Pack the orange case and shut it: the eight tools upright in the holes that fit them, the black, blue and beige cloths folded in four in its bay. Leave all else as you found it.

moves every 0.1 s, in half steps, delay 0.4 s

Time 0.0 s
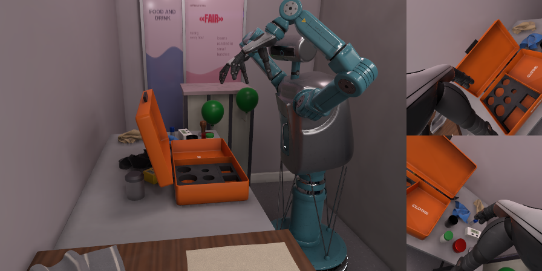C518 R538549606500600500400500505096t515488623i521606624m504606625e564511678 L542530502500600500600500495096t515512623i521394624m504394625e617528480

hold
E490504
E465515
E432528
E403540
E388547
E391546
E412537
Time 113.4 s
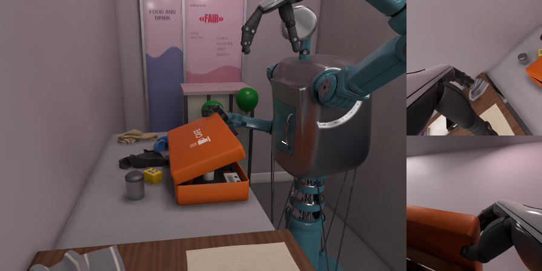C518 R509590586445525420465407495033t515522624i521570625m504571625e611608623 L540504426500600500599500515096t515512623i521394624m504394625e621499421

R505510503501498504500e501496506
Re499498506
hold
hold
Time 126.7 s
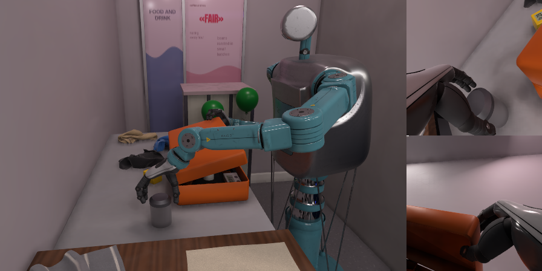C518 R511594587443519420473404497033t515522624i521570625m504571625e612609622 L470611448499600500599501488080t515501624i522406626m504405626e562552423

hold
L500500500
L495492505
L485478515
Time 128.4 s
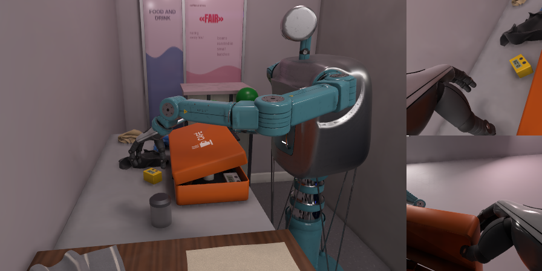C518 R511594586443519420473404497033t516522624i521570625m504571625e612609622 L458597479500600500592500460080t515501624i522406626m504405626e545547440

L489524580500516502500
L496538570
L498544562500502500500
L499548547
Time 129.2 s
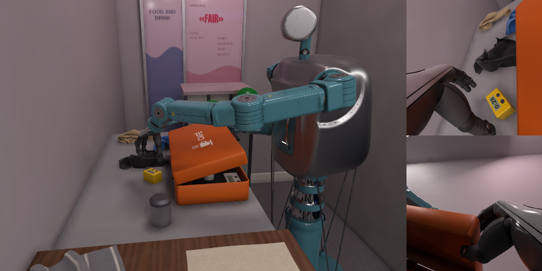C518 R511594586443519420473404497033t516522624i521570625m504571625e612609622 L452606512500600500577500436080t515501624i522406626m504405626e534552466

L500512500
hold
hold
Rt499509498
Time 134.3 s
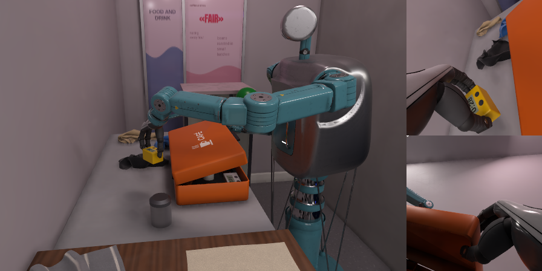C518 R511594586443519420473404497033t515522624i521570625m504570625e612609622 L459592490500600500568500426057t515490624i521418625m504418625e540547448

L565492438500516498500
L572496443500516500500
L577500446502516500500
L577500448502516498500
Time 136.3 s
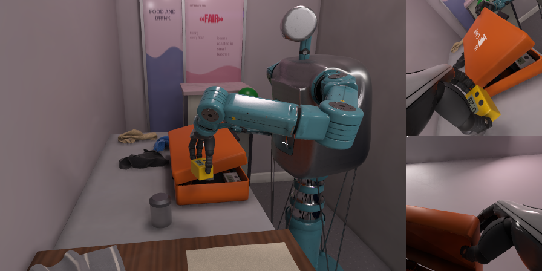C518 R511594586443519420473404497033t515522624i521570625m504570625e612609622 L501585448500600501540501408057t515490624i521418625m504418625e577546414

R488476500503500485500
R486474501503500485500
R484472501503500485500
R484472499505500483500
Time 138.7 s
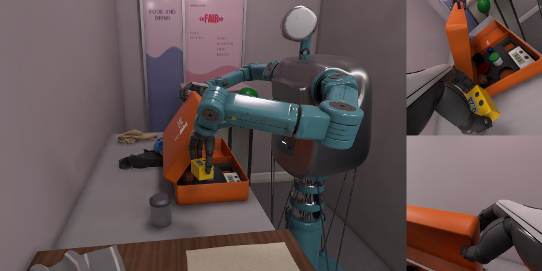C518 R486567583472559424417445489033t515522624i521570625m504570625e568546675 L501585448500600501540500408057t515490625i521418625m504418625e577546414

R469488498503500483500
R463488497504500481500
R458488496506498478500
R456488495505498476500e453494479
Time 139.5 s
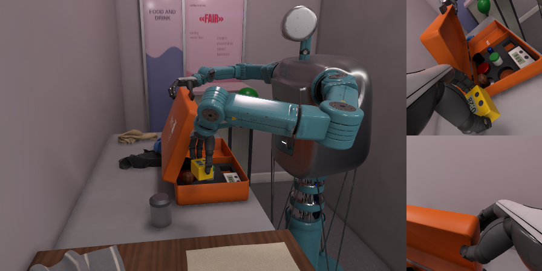C518 R474563581486566426407466487033t516522624i521570625m504570625e557545671 L501585448500600501540500408057t514490625i521418625m504418625e577546414

R458498496504500479500 Lt501483498
R460500496504498481500t498508499i499494499
R462500495502498481500
R462502495502500481500
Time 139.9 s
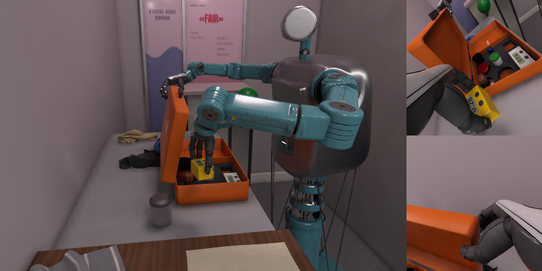C518 R465562580498569428403482486033t516522624i521570625m504571625e547544665 L501585448500600501540500408057t514490625i521418625m504418625e577546414

R463504497502500481500
R465504497503500483500
R467506496503500483500
R471506498503500483500
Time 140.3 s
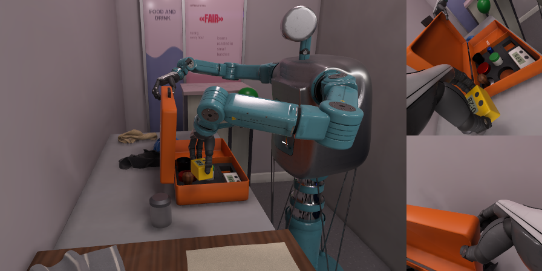C518 R458562579508570429401497485033t515522624i521570625m504571625e538544658 L501585448500600501540500408057t514490624i521418625m504418625e577546414

R473506497503498485500
R473508497504498487500 Lt502483499
R475508497502500487500
R477508498502500487500
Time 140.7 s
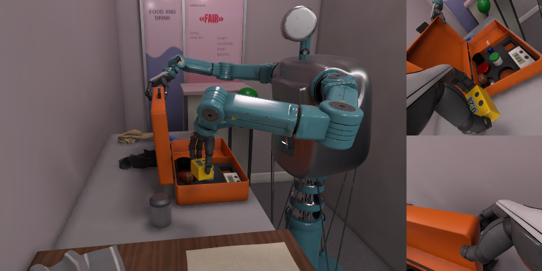C518 R451563578517570431401510486033t515522624i521570625m504571625e530543650 L501585448500600501540500408057t514490624i521418625m504418625e577546414

R479508498502500489500
R483506497502500491500
R490504500501498494500
hold
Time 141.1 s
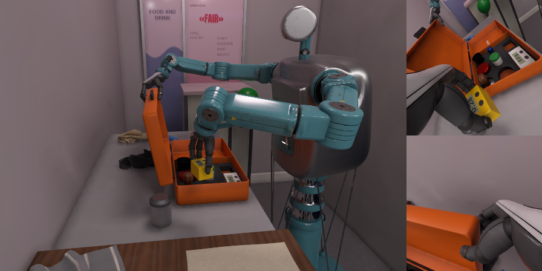C518 R446564577524569432403519486033t515522624i521570625m504571625e524542643 L501585448500600501540500408057t515490625i521418625m504418625e577546414

hold
R500500502500500500500
hold
hold
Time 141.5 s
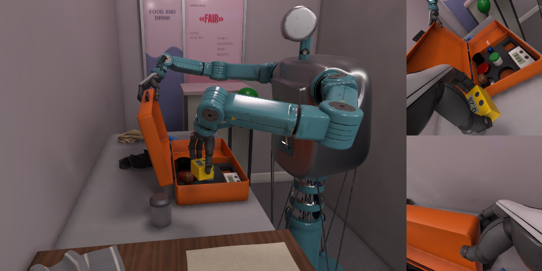C518 R443565577528568433404525486033t515522624i521571625m504571625e521541636 L501585448500600501540500408057t515490625i521418625m504418625e577546414

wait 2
Rt499505499i500496499m500497499
Rt500501500i500499500m500499500
Rt500499500i500501500m500501500
Rt500498500i500502500m500501500
R500500500t500498500i500502500m500502500
Rt500497500i500502500m500502500
Rt500492500i500509499m500508499
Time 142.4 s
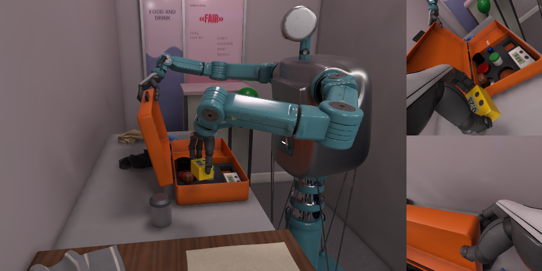C518 R443565577527569433404525486034t515522624i521571626m504571625e521541636 L501585448500600501540501408057t515490625i521418625m504418625e577546414

Rt500487500i500516499m500515499
Rt500487500i500519499m500518499
Ri500509500m500510500
Rt500495500i500501500m500502500
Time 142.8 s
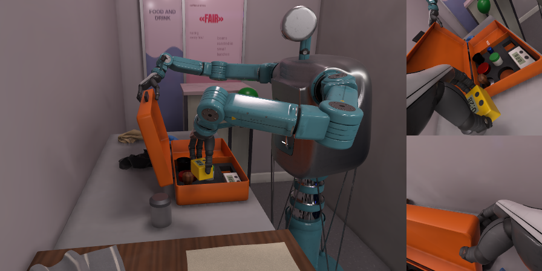C518 R443565577528568433404525486039t515520624i521574626m504575625e521541636 L501585448500600501540500408057t515490625i521418625m504418625e577546414

hold
hold
hold
hold
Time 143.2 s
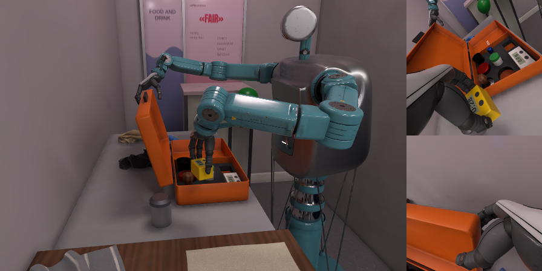C518 R443565577528568433404525486070t515507624i521593625m504592625e521541636 L501585448500600501540500408057t515490625i521418625m504418625e577546414

Lt500483498i500508500
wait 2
R500498510
R496492531
R495490548
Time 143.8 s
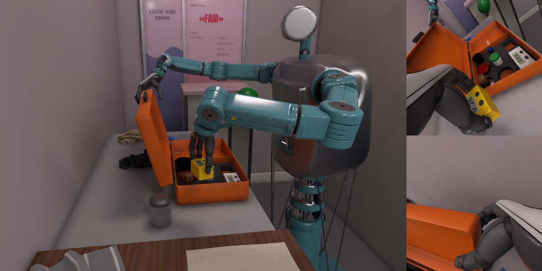C518 R443565577528568433404525486071t515504624i521590625m504590625e521541636 L501585448500600501540500408057t515490625i521418626m504418625e577546414

R496490552
R502494551
R508498549
R515502552
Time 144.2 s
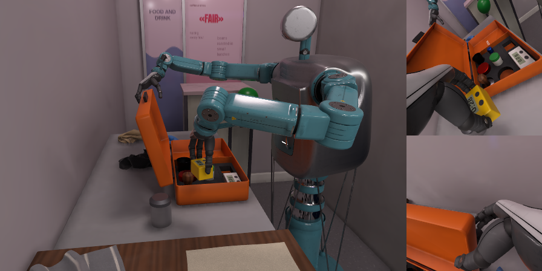C518 R443564581528568432404525486071t515504624i521590625m504590625e521541636 L501585448500600501540501408057t515490625i521418626m504418625e577546414

R518506551
R516506542
R510502520
hold
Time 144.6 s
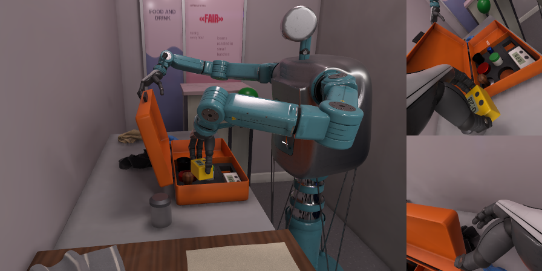C518 R443563592528568432404525486071t515504624i521590625m504590625e523540640 L501585448500600501540501408057t515490625i521418626m504418625e577546414

hold
hold
L506502521500502500500
L515504544500506500500
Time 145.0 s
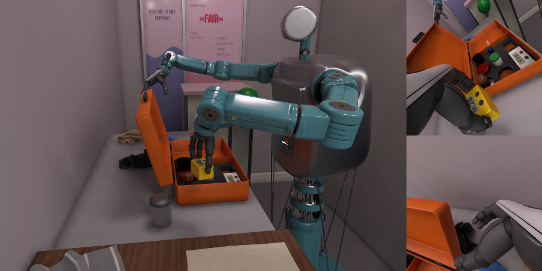C518 R446564599528568432404525486071t515504624i521590625m504590625e526541645 L501585448500600501540501408057t515490625i521418626m504418625e577546414

L523508565500508500500
L527510576500510500500
L529512584500512500500
L530510588500512500500
L530510590500512500500
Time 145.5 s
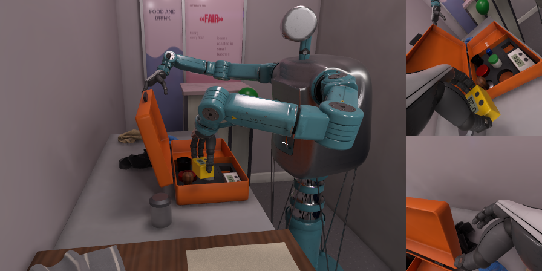C518 R446564599528568433404525486071t515504624i521590625m504590625e526541645 L503586452500600500538500407057t515490625i521418626m504418625e577546414

L532510589502512500500e480502510
L532512589502512500500
L530512588500512500500
L530512590500512500500
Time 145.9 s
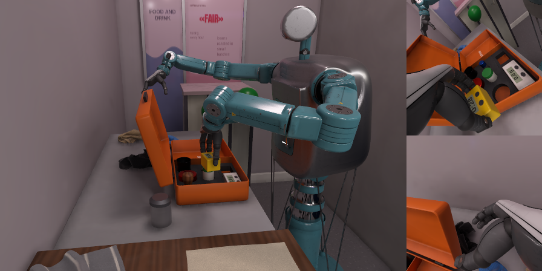C518 R446564599528568433404525486071t515504624i521590625m504590625e526541645 L509588470500600500530500405057t515490625i521418626m504418625e576548414

L530512590502512500500
L528516588502510500500
L524522587500506500500e452508536
L519528586
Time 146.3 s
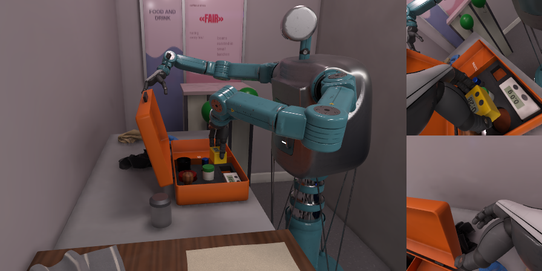C518 R446564599528568433404525486071t515504624i521590625m504590625e526541645 L515591489500600500522500402057t515490625i521418626m504418625e570549418

L517532582
L515542566
L509550547
L505554525
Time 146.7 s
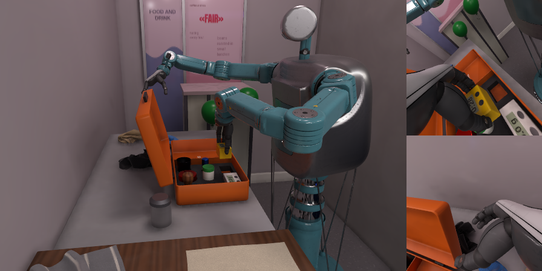C518 R446564599528568433404525486071t515504624i521590625m504590625e526541645 L521594508500600500515500401057t515490625i521418626m504418625e560552424

L502552512
L501544504
L500534502
L500520500
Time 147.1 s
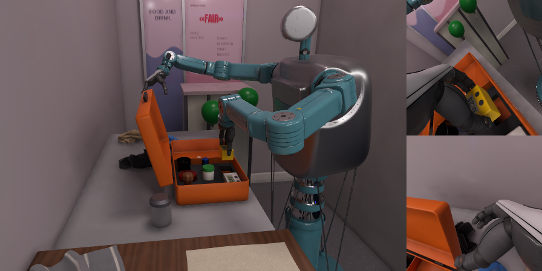C518 R446564599528568433404525486071t515504624i521590625m504590625e526541645 L524603522500600499515499401057t515490625i521418626m504418625e553557433

hold
hold
hold
L500502500
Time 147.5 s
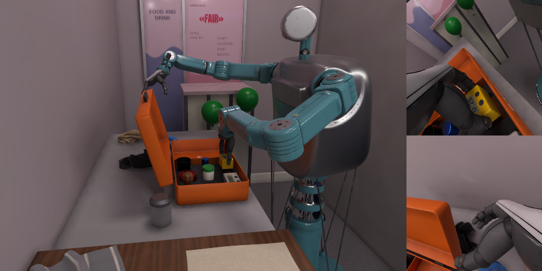C518 R446564599528568433404525486071t515504624i521590625m504590625e526541645 L524613524500600500515500401057t515490625i521418626m504418625e553562434

L500506500
L500510500
L502510500
L502510500
L500510500
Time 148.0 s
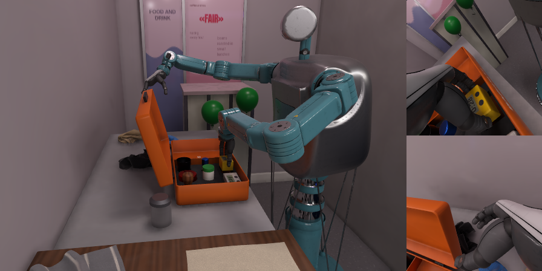C518 R446564599528568433404525486071t515504624i521590625m504590625e526541645 L524614524500600500515500401057t515490625i521418626m504418625e554563434

L500510500
L500510500
L500510500
L500510500
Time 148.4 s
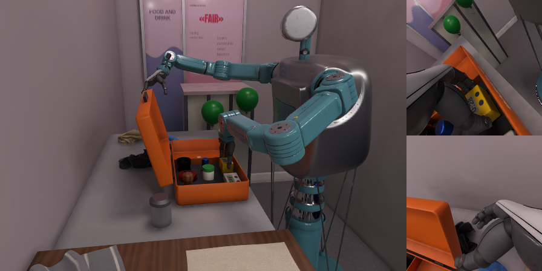C518 R446564599528568433404525486071t515504624i521590625m504590625e526541645 L525616524500600500515500401057t515490625i521418626m504418625e554564434

L500510500
L500510500
L500508500
hold
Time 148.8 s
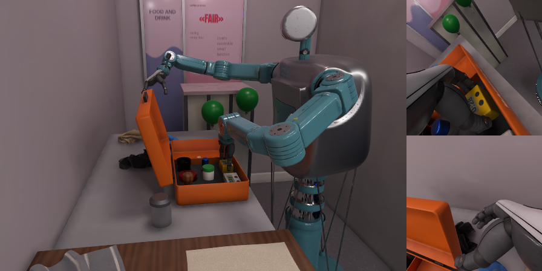C518 R446564599528568433404525486071t515504624i521590625m504590625e526541645 L525619524500600500515500401057t515490625i521418626m504418625e554565435

hold
hold
L500500500t499492499i500505499m500504499
Lt499500500i500501500m500501500
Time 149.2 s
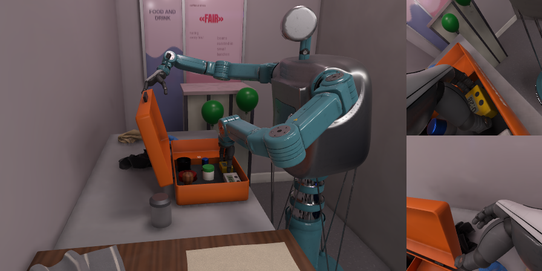C518 R446564599528568433404525486071t515504624i521590625m504590625e526541645 L525620524500600500515500401057t515490625i521418626m504418625e555566435

Lt500501500i500499500m500499500
Lt501501500i500498500m500498500
Lt501501500i500497500m500497500
Lt500502500i500497500m500497500
Lt500503500i500497500m500496500
hold
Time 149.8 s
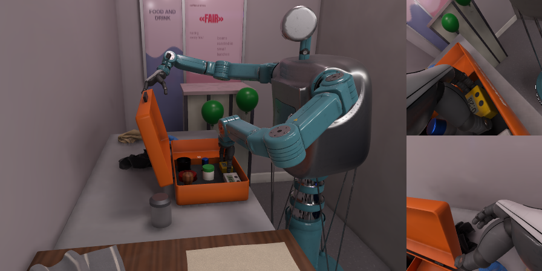C518 R446564599528568433404525486071t515504624i521590625m504590625e526541645 L525621524500600500515500401060t514492624i521417626m504417625e555566435

Li500498500
hold
hold
hold
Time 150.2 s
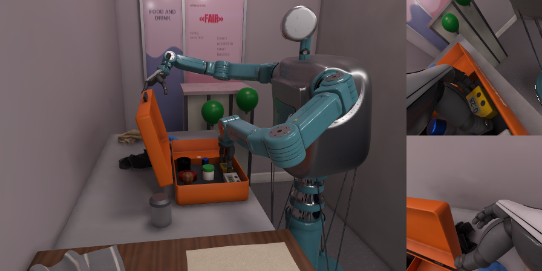C518 R446564599528568433404525486071t515504624i521590625m504590625e526541645 L525621524500600500515500401065t515494624i521414626m504414625e555566435

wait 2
L500486500
L500460500
L500442500
L500436500e491464494
L500450500e491468496
L500476500
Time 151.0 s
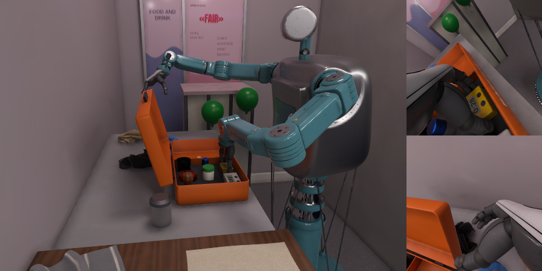C518 R446564599528568433404525486071t515504624i521590625m504590625e526541645 L525619524500600500515500401068t515495624i521412626m504412625e555566435

hold
hold
L494482489t500503500i500497500m500497500
R500500500 L487462476t500508500i500491500m500491500
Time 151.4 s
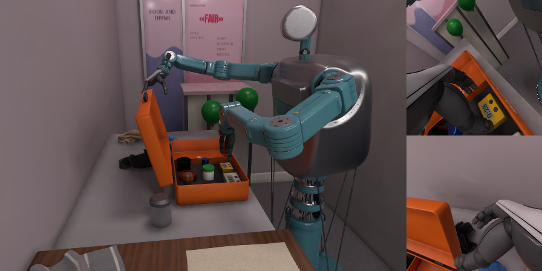C518 R446564599528568433404525486071t515504624i521590625m504590625e526541645 L525607524500600500515500401068t515495624i521412626m504412625e553559434

L480448461t500508500
L476448454500496500500
L471462449500484500500
L467478445500472500500
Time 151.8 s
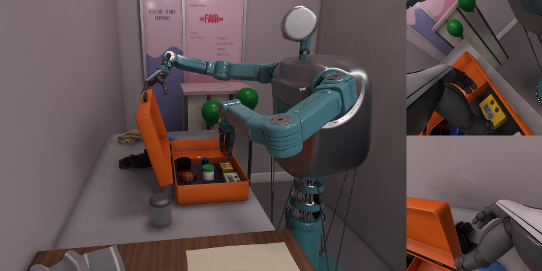C518 R446564599528568433404525486071t515504624i521590625m504590625e526541645 L524605523500600500515500401069t515496624i521411626m504411625e553558433

L462490442500466500500
L462496444500466500500
L462500444500466500500
L462500444500466500500
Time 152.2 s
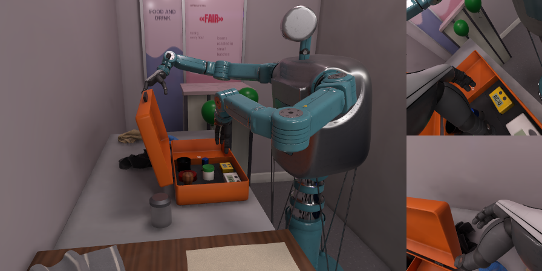C518 R446564599528568433404525486071t515504624i521590625m504590625e526541645 L519595514500600500520500402085t515503624i521403626m504403625e557553428

L462500442500464500500
L462500442500464500500
L462500444498466500500
L462500444498466500500e514488489
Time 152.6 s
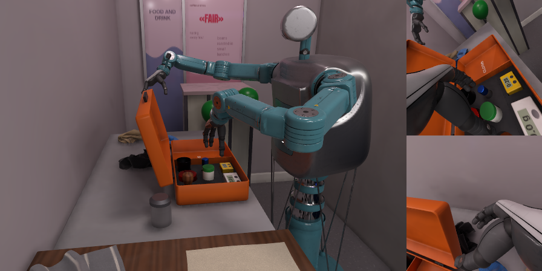C518 R446564599528568433404525486071t515504624i521590625m504590625e526541645 L511594502500600500543500410085t515504624i521403626m504403625e563551422

L460498445500466500500
L460500443500464502500
L462500444500464502500
L464500444500466500500
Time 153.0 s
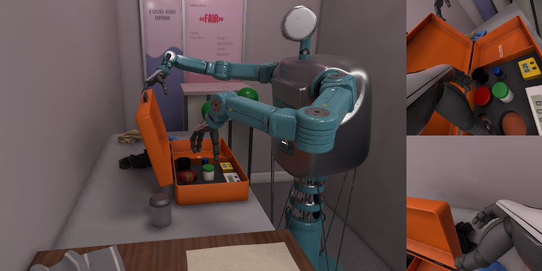C518 R446564599528568433404525486071t515504624i521590625m504590625e526541645 L503594490500600500565500424085t515504624i521403626m504403625e568550419

L464500444500466500500
L462500442498466500500
L462500442498466500500
L460500445500464500500
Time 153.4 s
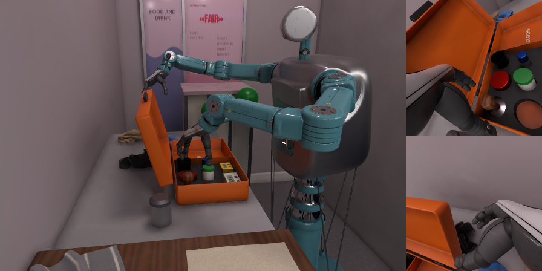C518 R446564599528568433404525486071t515504624i521590625m504590625e526541645 L495594478500600501583501444085t515504624i521403626m504403625e570549417

L453504440500462500500m498494500
L452512444500468500500
L451518451498480500500m500499500
L451528457e475504517
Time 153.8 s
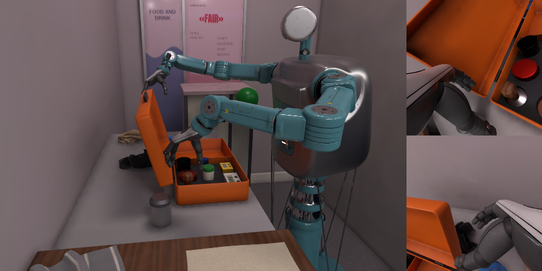C518 R446564599528568433404525486071t515504624i521590625m504590625e526541645 L487594466500600500594500465083t515504624i521403626m506408626e570549417

L459538467
L469540478
L481538487
L491530494
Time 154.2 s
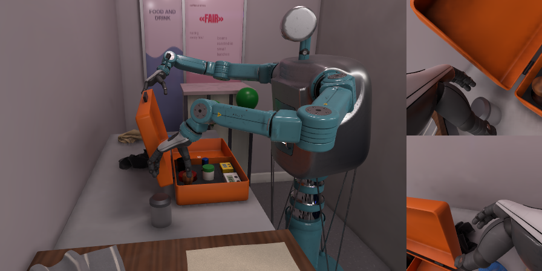C518 R446564599528568433404525486071t515504624i521590625m504590625e526541645 L477596454500600501599500487086t515504624i521403626m504403626e567550419

L495518497
hold
hold
hold
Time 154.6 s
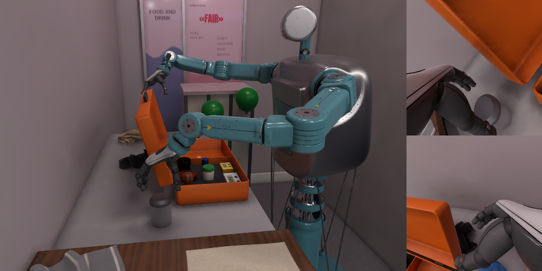C518 R446564599528568433404525486071t515504624i521590625m504590625e526541645 L470604448500600500599500488086t515504624i521403626m504403626e563552423

L502508500t500498500
L502518500t500493501i500503501m500502500
L500526500t500499500i500500499m500500499
L500530500t500494501i500504501m500503500
L502530500t500502499i500499499m500501500
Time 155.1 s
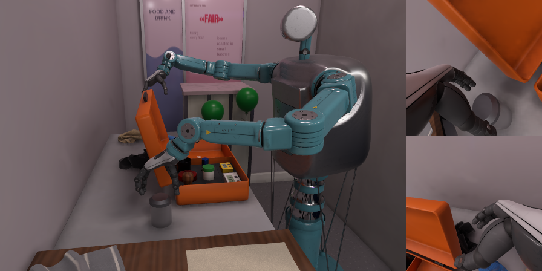C518 R446564599528568433404525486071t515504624i521590625m504590625e526541645 L470606448500600500599500488086t515504624i521403626m504403626e562553423

L502526500i500500499
L500520500i500499499
L500516500
hold
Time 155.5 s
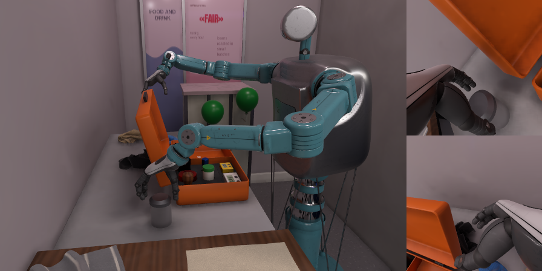C518 R446564599528568433404525486071t515504624i521590625m504590625e526541645 L470611448500600500599500488081t515500625i521405626m504404625e562555424

hold
hold
Lt500493500i500507500m500506500
Lt500487500i500513500m500511500
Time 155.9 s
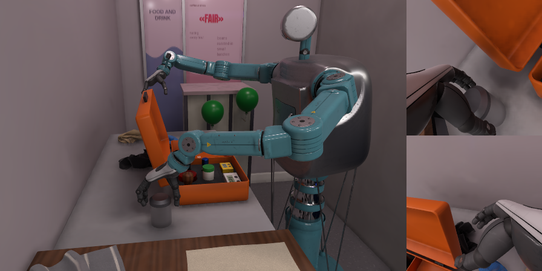C518 R446564599528568433404525486071t515504624i521590625m504590625e526541645 L470616448500600500599500488082t515501624i521405625m504405625e562557424

Lt500486500i500513500m500512500
Lt500498500i500501500m500503500
Lt500495500i500502500m500501500
Lt500490500i500506500m500501500
Lt501482498i500512499m500505499
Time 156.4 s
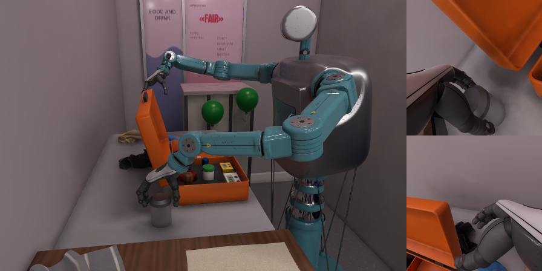C518 R446564599528568433404525486071t515504624i521590625m504590625e526541645 L470616448500600500599500488070t515496624i521411625m504410625e562557424

hold
Lt501484498i499512499m500506499
Li499513499m500506499
hold
